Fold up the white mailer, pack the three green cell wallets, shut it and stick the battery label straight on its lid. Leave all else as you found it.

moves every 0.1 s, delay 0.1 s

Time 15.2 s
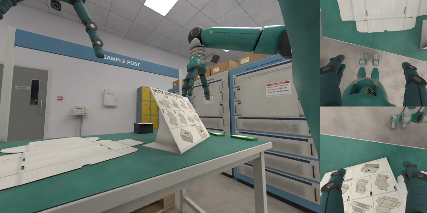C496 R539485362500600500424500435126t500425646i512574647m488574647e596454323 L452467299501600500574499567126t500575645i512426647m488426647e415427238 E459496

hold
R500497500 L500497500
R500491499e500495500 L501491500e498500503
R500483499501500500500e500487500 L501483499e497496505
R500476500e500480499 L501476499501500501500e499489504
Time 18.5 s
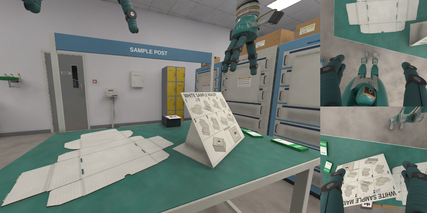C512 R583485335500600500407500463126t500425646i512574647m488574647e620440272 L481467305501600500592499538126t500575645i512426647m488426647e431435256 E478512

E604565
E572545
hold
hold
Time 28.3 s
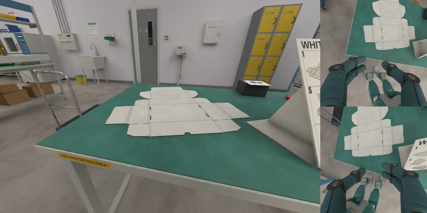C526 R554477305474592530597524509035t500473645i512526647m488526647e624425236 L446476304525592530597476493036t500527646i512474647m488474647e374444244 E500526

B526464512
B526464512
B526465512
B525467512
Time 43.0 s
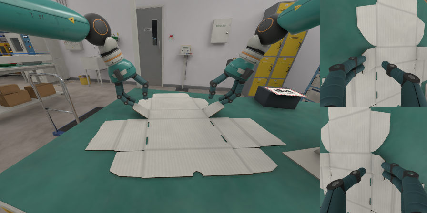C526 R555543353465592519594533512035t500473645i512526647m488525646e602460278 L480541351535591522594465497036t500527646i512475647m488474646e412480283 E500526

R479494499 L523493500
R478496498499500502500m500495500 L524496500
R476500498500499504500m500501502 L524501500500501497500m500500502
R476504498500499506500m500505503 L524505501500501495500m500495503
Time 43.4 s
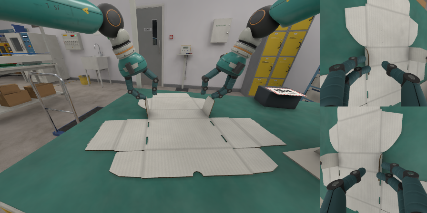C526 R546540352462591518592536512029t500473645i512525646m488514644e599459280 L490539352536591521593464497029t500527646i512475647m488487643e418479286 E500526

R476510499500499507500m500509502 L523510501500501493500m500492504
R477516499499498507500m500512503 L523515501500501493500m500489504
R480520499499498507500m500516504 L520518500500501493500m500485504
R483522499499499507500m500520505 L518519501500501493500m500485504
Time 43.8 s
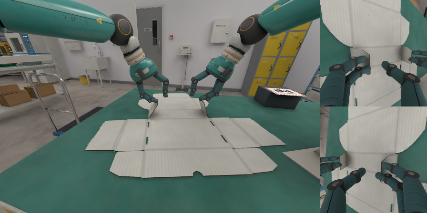C526 R535544352453586517588546513029t500473645i512527646m488511643e597465282 L500544352545587521589455495033t500527646i512475647m488480646e423485286 E500526

R486523499499499506500m500523505 L517518501501501493500m500489502
R487520500500499505500m500515502 L515519501501501494500m500494501
R491516499500499504500 L509516500m500496500
R496510499m500504500 L504510500
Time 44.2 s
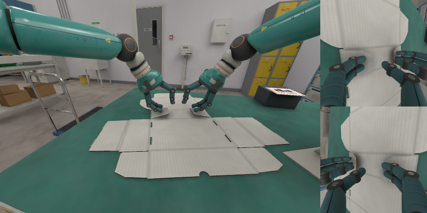C526 R530552352446583515584552514038t500473645i512526646m488532647e595473283 L506551352552583520585448494038t500527646i512475647m488470648e427491285 E500526

R503497499m500503501e502495499 L497497500m500501499
R509485499500500500500m500502501 L491485500
R521468501501500497500m500500501 L482469501m500502500
R532459498501501494500m500497500 L476460499m500502500
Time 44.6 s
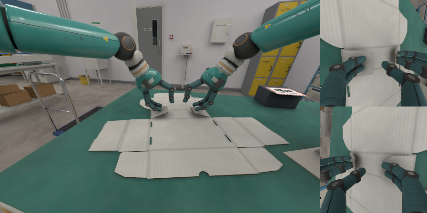C526 R534546351447584516585551515039t500473645i512526646m488533648e598468281 L502545352552583521585448494037t500527646i512475647m488472647e422488285 E500526

R533456485500502490500m500494499 L472464497499499508500
R527458469500503485500m500494499 L471476497499497517500m500502500
R521462463500504483500m500495499e513442476 L476487497499496522500
R517468464500504484500 L481497497499495523500
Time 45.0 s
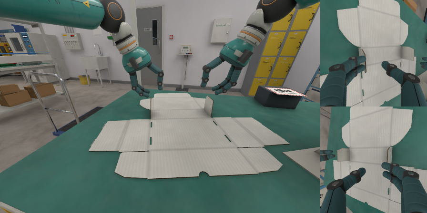C526 R547528341465592519594533511036t500473645i512526646m488527647e606446272 L490533351533592522594466498036t500527646i512475647m488474647e418476286 E500526

R512476472500503488500 L488501498499496519500
R508485481499501492500 L492502500499497513500
R505493490499500495500 L496501500499499507500
R501497497
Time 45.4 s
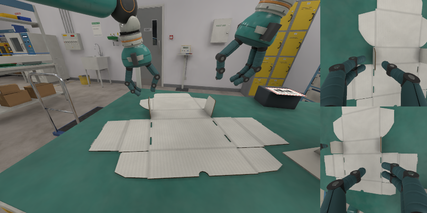C526 R551520332478595520597521509035t500473645i512526646m488526647e608436266 L486534350513597521599486502036t500527646i512475647m488474647e423471288 E500526

hold
L500500500
Lt500497500i500503500m500503500
L504507500500499500500t500494500i500506500m500506500
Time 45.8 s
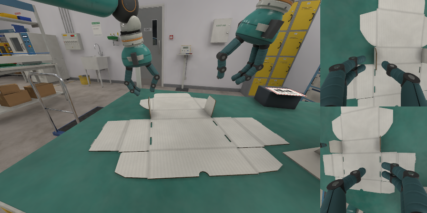C526 R551520332478596520597521509035t500473645i512526646m488526647e608436266 L486534350513597521599486502035t500527646i512475647m488475647e424471288 E500526

L509515501
L510522502500499500500t500497499i500502499m500502499
L507524504t500490497i500508498m500508498
L504522504t500497499i500502499m500502499
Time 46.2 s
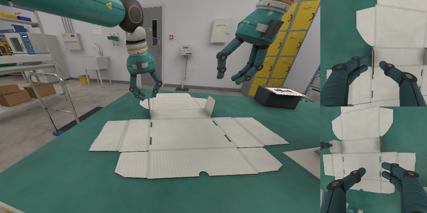C526 R551520332478596519597521509035t500473645i512526646m488526647e608436266 L489542351512597521599487504022t500520645i512481646m488480646e428475288 E500526

L502516504t500493498i500506499m500506499
L501509502t500503502i500498501m500498501
hold
L500501500
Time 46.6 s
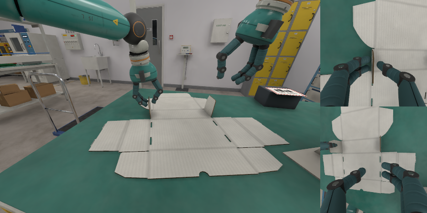C526 R551520332478596520597521509035t500473645i512526646m488526647e608436266 L490546352512597521599487504018t500518645i512483646m488482646e430478288 E500526

hold
Lt500497500i500502500m500502500
Lt500494500i500505500m500505500
hold
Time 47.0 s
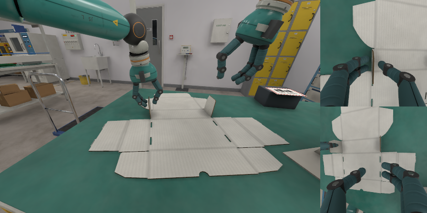C526 R551520332478596519597521509035t500473645i512526646m488526647e608436266 L490546352512597521599486504017t500517646i512483647m488483647e430478288 E500526

Lt500494500i500505500m500505500
Lt500494500i500505500m500505500
Lt500494500i500505500m500505500
Lt500494500i500505500m500505500
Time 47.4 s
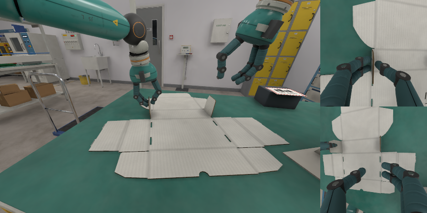C526 R551520332478596519597521509035t500473645i512526646m488526647e608436266 L490546352512597521599486504004t500509646i512489647m488489647e430478288 E500526

Li500505500m500505500
Lt500499500i500500499m500502500
Lt500492496i500506497m500505497
Lt500484492i500511495m500511495
Lt500478487i500517492m500516492
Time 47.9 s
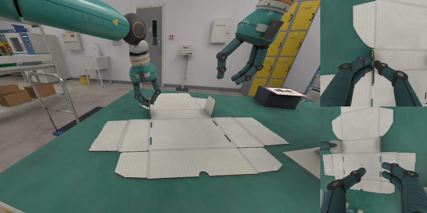C526 R551520332478596519597521509035t500473645i512526646m488526647e608436267 L489546352512597521599486504000t500507646i512491646m488491647e430478288 E500526

hold
hold
hold
Lt500481489
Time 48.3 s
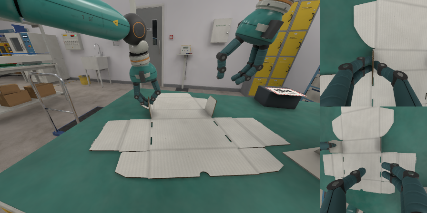C526 R551520332478596519597521509035t500473645i512526646m488526647e608436266 L490546352512597521599486504000t500506645i512491646m488491646e430478288 E500526

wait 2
R496503498500501501500 L495500504
R492505495500501502500 L488500509500501500500
R488508493500501503500 L479499514500502500500
R486509493500501504500 L474499519500503500500
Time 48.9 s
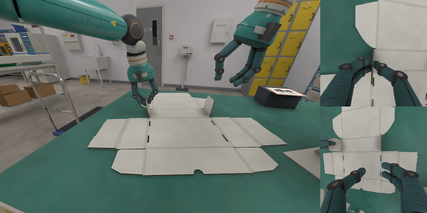C526 R548522331476595520597523508035t500473645i512526646m488526647e608437267 L485546356513597521599486502000t500505645i512491646m488491646e429478288 E500526

R484509492500502504500 L471500521500503500500
R485509492500502504500 L472500519500503500500
R487508493500501504500 L477500516
R491506495500501503500 L484500511500501500500
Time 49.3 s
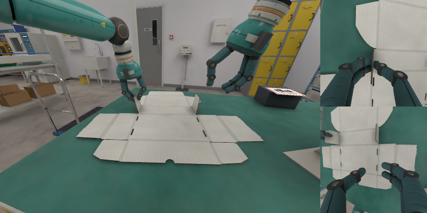C526 R542526327471593520596529505035t500473645i512526646m488526647e607438268 L473546364514597521599486498000t500505645i512491646m488491646e428479288 E500526

R495503497 L492500506
hold
hold
hold
hold
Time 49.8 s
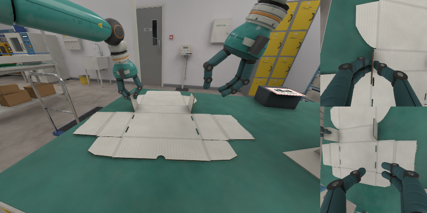C526 R540527327470593521595530505035t500473645i512526646m488526647e607438268 L471546365514597520599486498000t500505645i512491646m488491646e428479288 E500526

hold
hold
R501500501
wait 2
Li500517492m500517492
hold
B498502498
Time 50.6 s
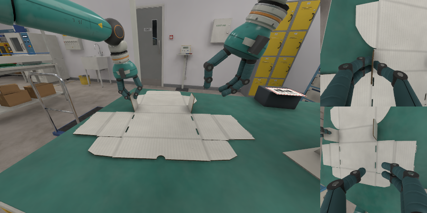C526 R540527327470593521595530505035t500473645i512526646m488526647e607438268 L471546365514597520599486498000t500505645i512491646m488491646e428479288 E500526

B496507495
R499500499 B493512492
B490517488
B487522485
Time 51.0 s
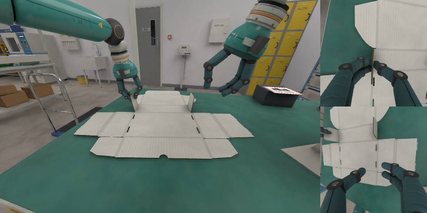C526 R540527327470593520595530505035t500473645i512526646m488526647e607438268 L471546365514597520599486498000t500506645i512491646m488492646e428479288 E500526

B485527482
B483530480
B481533478
B480535476
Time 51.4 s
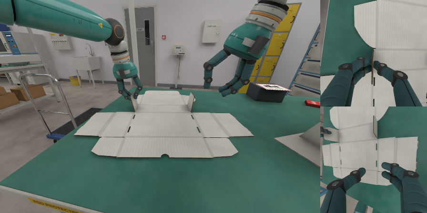C526 R540527327470593520595530505035t500473645i512526646m488526647e607438268 L471546365514597520599486498000t500506645i512491646m488492646e428479288 E500526

B480536475
B479537474
B479538474
B479537475
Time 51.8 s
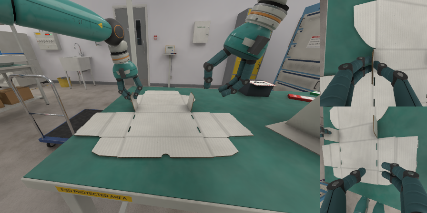C526 R540527327470593520595530505035t500473645i512526646m488526647e607438268 L471546365514597520599486498000t500506645i512491646m488492646e428479288 E500526

B480536476
B481533477
B483531479
B485527481
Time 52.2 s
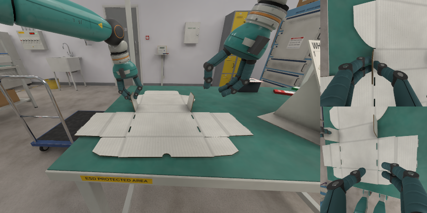C526 R540527327470593521595530505035t500473645i512526646m488526647e607438268 L471546365514597521599486498000t500506645i512491646m488492646e429479288 E500526

B487524484
B489519487
B491514490
B494509494
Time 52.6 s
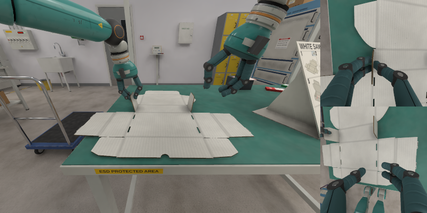C526 R540527327470593521595530505035t500473645i512526646m488526647e607438268 L471546365514597521599486498000t500506645i512491646m488492646e429479288 E500526

B497504497
hold
hold
hold
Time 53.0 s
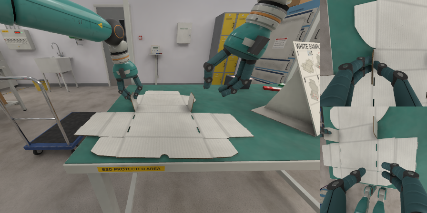C526 R540527327470593521595530505035t500473645i512526646m488526647e607438268 L471546365514597520599486498000t500506645i512491646m488492646e428479288 E500526

hold
R501503497499500500500 Lt500484491i500515493m500514493
R503506494498500501500 Lt500493497i500506498m500506498
R505509492498500502500 Lt500501500i500499500m500499500
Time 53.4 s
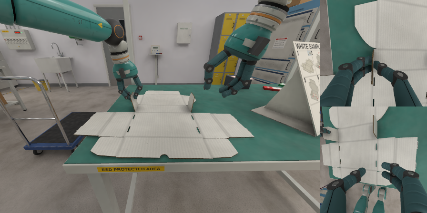C526 R541528326469593519595531504035t500473645i512526646m488526647e608439268 L471546365514597520599486498000t500506645i512491646m488492646e429479288 E500526

R506511491498499502500 L500498499t500502500i500498500m500498500
R507513488497499502500 L498487497t500503500i500497500m500497500
R507513487496499502500 L495475493t500503500i500496500m500496500
R508514487496500502500 L490470478499500497500t500512500i500490500m500490500
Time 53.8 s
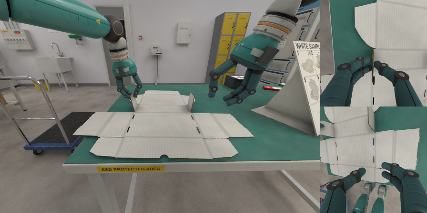C526 R544533321466593515594534504035t500473645i512526646m488526647e611442266 L470541364514597521599486498004t500509646i512488647m488488647e425476288 E500526

R508515487497500502500 L484474460497501494500t500517500i500485500m500485500
R507514487497499502500 L479482446495501491500i500489500m500488500
R507513487496499502500 L479492438493501489500
R507514487496499502500 L482506436493501490500
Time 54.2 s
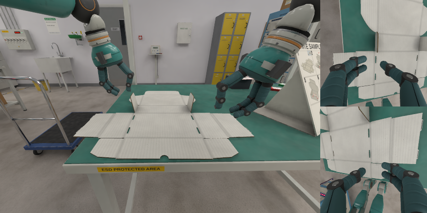C526 R547539315463592510593537503035t500473645i512526646m488526647e615446265 L463533343525596515597475498033t500525646i512475647m488475647e400472278 E500526

R507514488497500502500 L487517438493501491500
R507513489497500502500 L490523441493501491500
R507512490497499502500 L492523445494501492500
R505510491497499502500 L494520455495501494500
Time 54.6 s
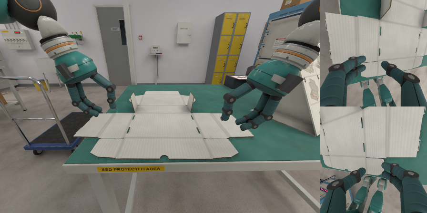C526 R550545310460592505592540502035t500473645i512526646m488526647e618450263 L459541317537593507593463499035t500526646i512474647m488474647e383475264 E500526

R504508493 L495515467496501496500e485501483
R503504496 L497508483
L499503495499500499500
hold
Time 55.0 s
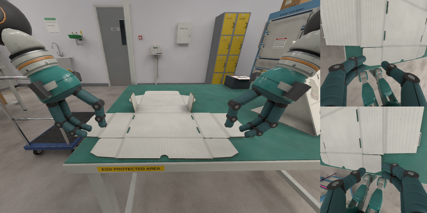C526 R551547308459591504591541501035t500473645i512526646m488526647e619451262 L457545308540591504592460500035t500526646i512474647m488474647e379476259 E500526

L500500500
R499502500 L500502500
R498511500499500501500 L499511500500500499500
R497521499e494509509 L498520499
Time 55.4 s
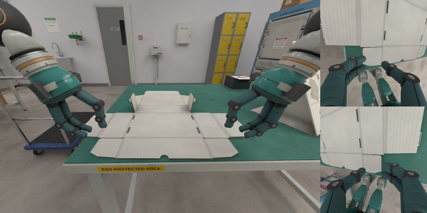C526 R551549308459591503591541501035t500473645i512526646m488526647e619452263 L457547308541591504591459500035t500526646i512474647m488474647e379477259 E500526

R496522499500499501500 L498522499500500499500
R497517500 L498517499500501499500
R499510499 L499510500
hold
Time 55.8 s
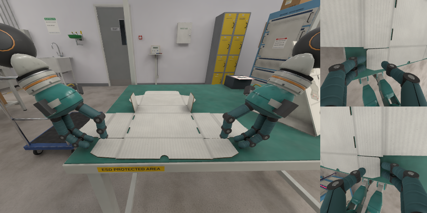C526 R549556307458591503591542502035t500473645i512526646m488526647e617456266 L457554308542591503591458499035t500526646i512474647m488474647e379481258 E500526

R500500500
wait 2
R498501500 L502500500
R496501500 L504500500
R496501500 L504501500
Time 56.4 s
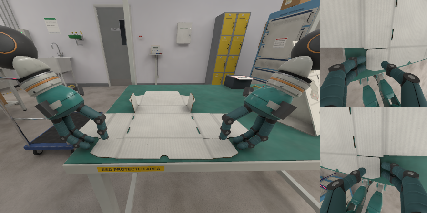C526 R549557307458591503591542502035t500473645i512526646m488526647e616456266 L457554308542591504591458499035t500526646i512474647m488474647e379481259 E500526

R496501500 L504501500
R496501500 L504501500
R496501500 L504501500
R496501500500500501500 L504501500
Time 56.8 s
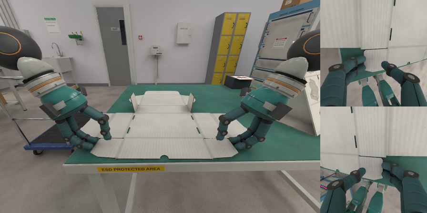C526 R547557307458591503591542502035t500473645i512526646m488526647e615456267 L459555308542591504591458499035t500526646i512475647m488474647e380482260 E500526

R496501500 L504501500500500499500
R496502500 Lm500502500
Ri500499500m500498500
L502502500m500504500
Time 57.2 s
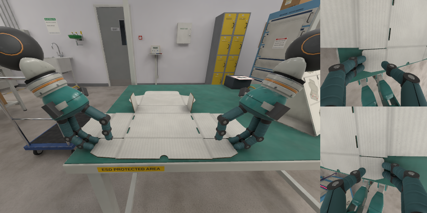C526 R546557308458591503591542502037t500473645i512527646m488527646e615456268 L460555308542591504591458499037t500526646i512475647m488471647e380482260 E500526

Ri500498500m500497500 Lm500505500
hold
R497500500 L503500500m500506500
R497497500m500496500 L503498500
R497495500i500497500m500496500 L503496500m500507499
R497494500500500500500m500495500 L503495500500499500500
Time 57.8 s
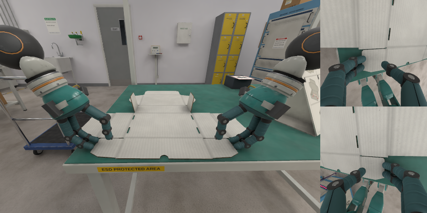C526 R546556307458591503591542502037t500473645i512528647m488528647e615455267 L460554308542591503591458499037t500526646i512475647m488470648e380481260 E500526

R497493500i500495499 L503493500m500509498
R496493500500500500500m500494499 L503492500500500500500m500510498
R497495500 Lm500511497
Ri500494499m500493499
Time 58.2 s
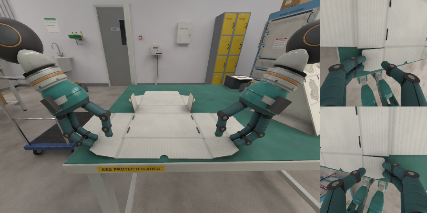C526 R546553308459591503591541502037t500473645i512528647m488528647e615454267 L460552308541591503591459500037t500526646i512475647m488471648e380480261 E500526

Ri500494499 Lm500512497
Rm500493499 Lm500512497
R497499500i500494498m500492498 L503499500
R496495500500500500500 L504495500500500500500m500513497
R494490500i500493498 L506490500m500513497
